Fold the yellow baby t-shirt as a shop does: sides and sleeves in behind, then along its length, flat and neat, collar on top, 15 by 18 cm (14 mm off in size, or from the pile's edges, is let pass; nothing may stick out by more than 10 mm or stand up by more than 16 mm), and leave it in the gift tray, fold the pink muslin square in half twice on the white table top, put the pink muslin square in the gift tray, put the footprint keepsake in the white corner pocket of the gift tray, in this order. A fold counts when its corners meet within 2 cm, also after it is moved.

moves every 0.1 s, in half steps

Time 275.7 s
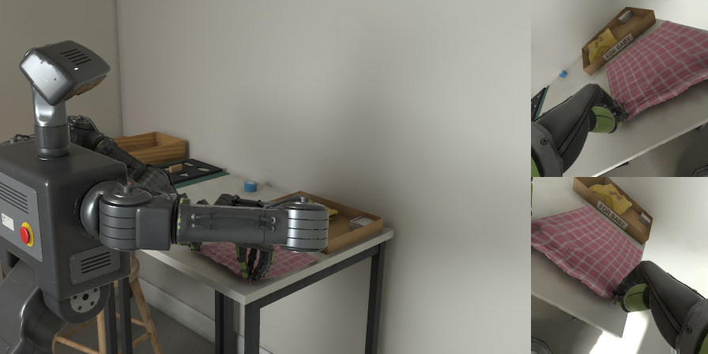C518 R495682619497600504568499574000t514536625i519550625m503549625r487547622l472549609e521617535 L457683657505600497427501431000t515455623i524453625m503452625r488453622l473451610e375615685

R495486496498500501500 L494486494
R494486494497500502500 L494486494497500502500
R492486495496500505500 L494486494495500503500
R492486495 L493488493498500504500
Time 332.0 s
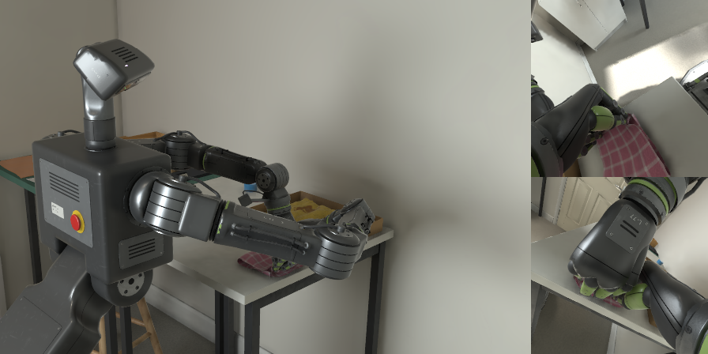C518 R525682640475595515432471567000t514544624i519552626m504547626r487547622l472549609e536634547 L511682626478595521432469567000t513458626i522453624m504453626r488453621l473451609e444622675

hold
hold
Ri497488495
hold
hold
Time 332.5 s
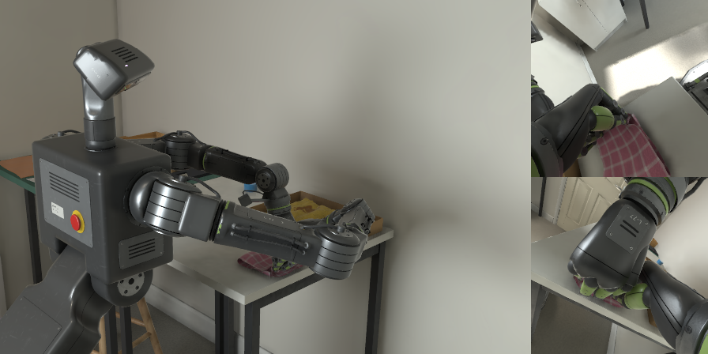C518 R525682640474595515432471567000t515545624i521552626m504548626r487547622l472549609e536634547 L511682626478595521432469567000t513458626i522453624m504453626r488453621l473451609e444622675

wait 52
R497494499
R499490498t502513494i499492497m500498498r500504501l499504501
R501488497t501496499i500505499m499508501r499514502l499512501
R501490497t500481501i500514500m500519500r500519501l499519501
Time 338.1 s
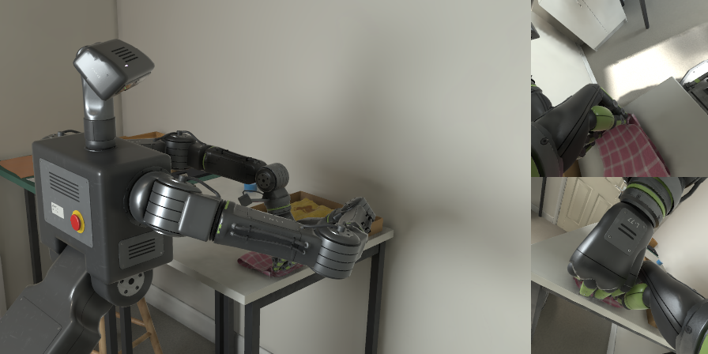C518 R525681639474595515432471567000t515545624i521552626m504549626r487549622l472551610e536634547 L511682626478595521432469567000t513458626i522453625m504453626r488453621l473451609e444622675

R502492499t500479501i501517499m500516500r500517499l501519500
R502492499t500484501i500513500m500512499r501510499l501511499
Rm500507500r500506499l501505499 Lt503484495
R502496499m500504500 Li498506498m501504498
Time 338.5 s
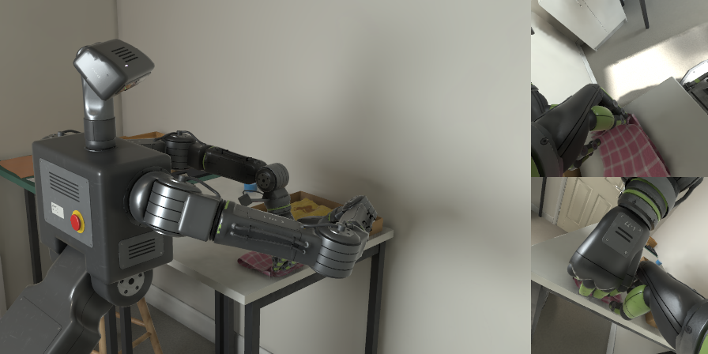C518 R526679639475595515432471567029t515525625i521569625m504568625r487569622l472571609e536634547 L511682626478595521432469567000t513458626i522453625m504453626r488453621l473451609e444622675

R503496501
R506498501 Lt503484494i499507497
R508502505 Lt503483494i499509496
R509504506
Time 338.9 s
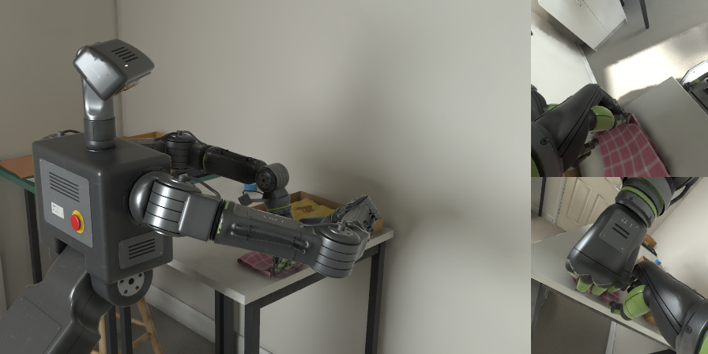C518 R527679639475595515432471567031t515524625i521569625m504569626r487571622l472572609e536634548 L511682626478595521432469567000t514457625i522451625m504452626r488453621l473451609e444622675

R506506506 Lm500505497
R501508506 Lt503483494i499510496
R500508507 Lt503482494
R499508506 Li499511496
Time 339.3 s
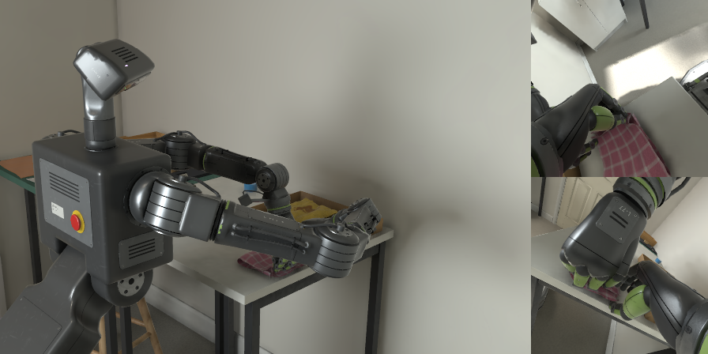C518 R529682641474595515432471567031t515524625i521569625m504569626r487571622l472572609e536635550 L511682626478595521432469567000t514456625i522450625m504452626r488453621l473451609e444622675

R496506505 Lt503482493
R496504505 Lm501506497
R496502505 Lt503482493
R493500504 Lt503481493i497511495
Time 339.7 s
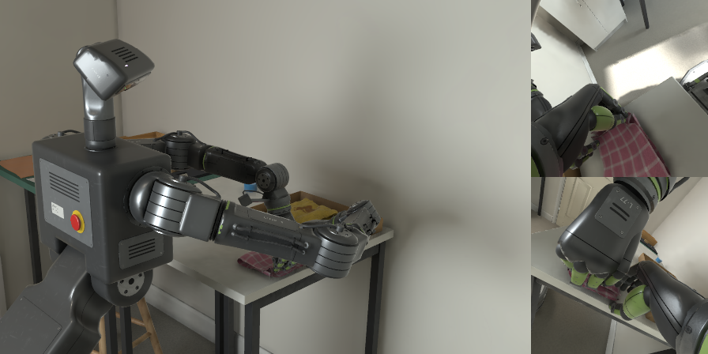C518 R529683642475595515432471567031t515524625i521569625m504569626r487571622l472572609e536636551 L511682626478595521432469567000t514456625i523451625m504452626r488453621l473451609e444622675

R491498505
R491498505 Lt503480492
R493498504 Li499512495
R493498504 Lt504479492
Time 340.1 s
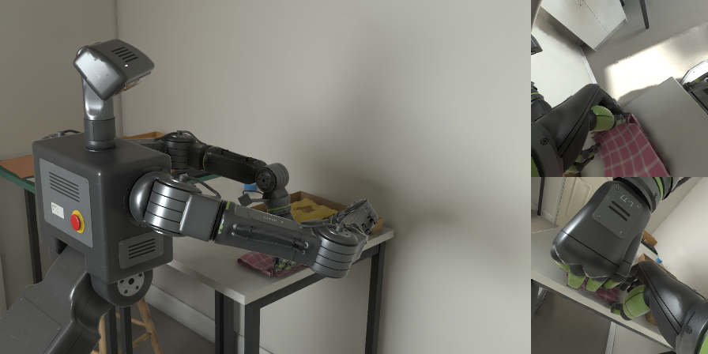C518 R527683643475595515432471567031t515524625i521569625m504569626r487571622l472572609e535636552 L511682626478595521432469567000t513456625i520450625m504452626r488453621l473451609e444622675

R493498504 Li499513495
R493498504 Lt504478491i499514494m500507496
R493498504 Lt504477491
R493498504 Li501515494
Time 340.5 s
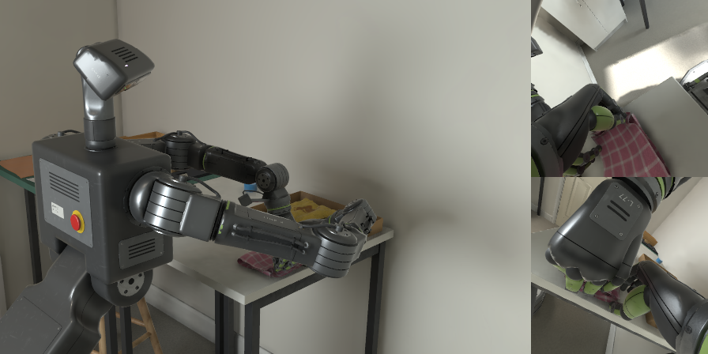C518 R526683644475596515432471567031t515524625i521569625m504569626r487571622l472572609e535636552 L511682626478595521432469567000t512456625i519450625m503452626r488453621l473451609e444622675

Lt505476490m501507496
hold
hold
R497496499t500506500i500495500m500494500r500495500l500495500
Re501494497
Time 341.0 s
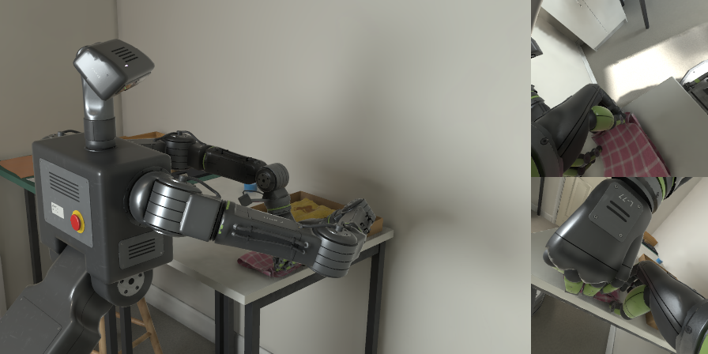C518 R526683644475596515432471567025t515527625i521567626m504566626r487568622l472570609e535636553 L511682626478595521432469567000t512457625i517450625m503452626r488453621l473451609e444622675

R498496497t500506500i500495500m500494500r500495500l501495500
R500496496t500505500i500495500m500494500r500495500l501494500
Rt500504500i500495500m500494500r500495500
R499496498t500505500i500494500m500494500r500495500l500495500
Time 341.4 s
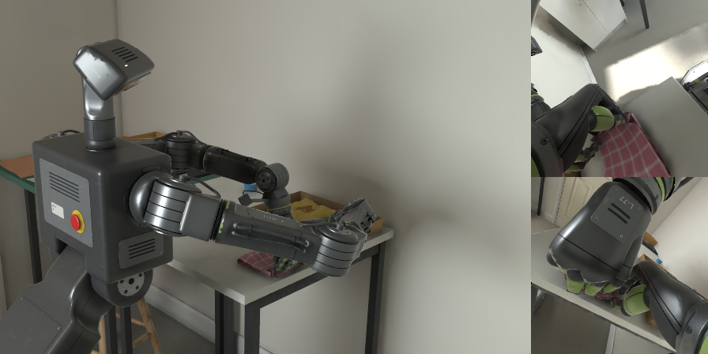C518 R526683644475595515432471567013t515532625i521561626m504560626r487563622l473564609e536635552 L511682626478595521432469567000t512457625i517450625m503452626r488453621l473451609e444622675

R498496497t500505500i500494500m500494500r500495500l500495500
R500494496t500505500i500494500m500494500r500495500l500495500
Rt500505500i500494500m500494500r500495500l500495500
R499496498t500505500i500494500m500494500r500494500l500495500
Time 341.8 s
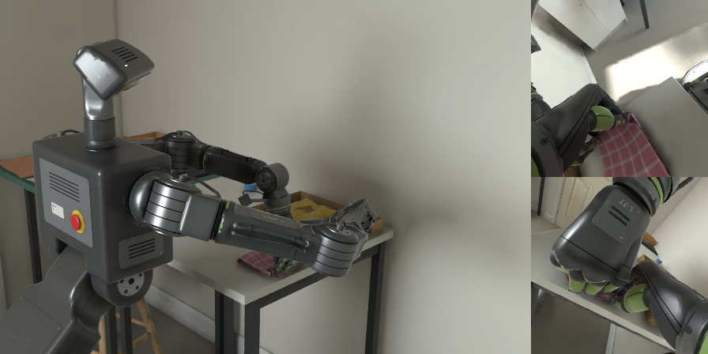C518 R527682643475595515432471567000t515538625i521554626m504552626r487556622l472557609e536635551 L511682626478595521432469567000t512457625i517450625m503452626r488453621l473451609e444622675

R498496497t500505500i500494499m500494499r500494500l500495500
R498496497t500507499i500494498r500494500l500494500
Rt500508499r501494500l500495500
Rt500507498i499497499
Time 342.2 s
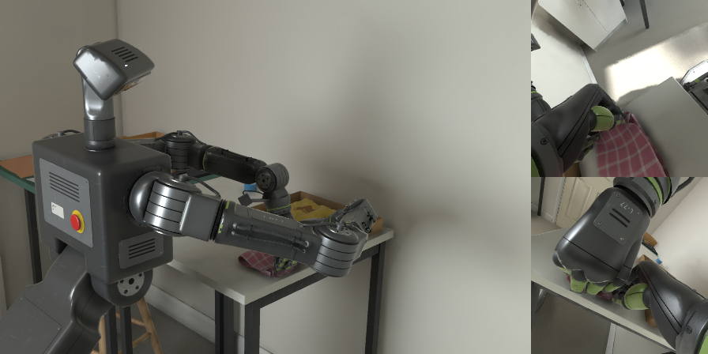C518 R527682642475595515432471567000t515540626i522550625m504550627r487548622l472550610e536635551 L511682626478595521432469567000t512457625i517450625m503452626r488453621l473451609e444622675

Rt502514494i499493497m501495497
Rt503522491i498489496m501492496
Rt503524490i498488495m501491496
hold
